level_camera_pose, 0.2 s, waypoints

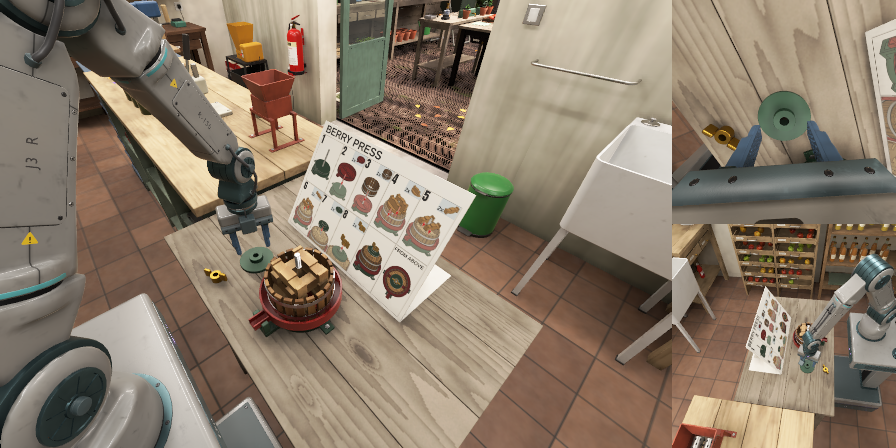R -200 524 505, 0 100 0, 92 0 39, 58. Base. Camera 582, 0 67 74, 100 0 0
R450631376500600500592500539058 B500500500

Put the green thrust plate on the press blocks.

R450636376500600500592500539058
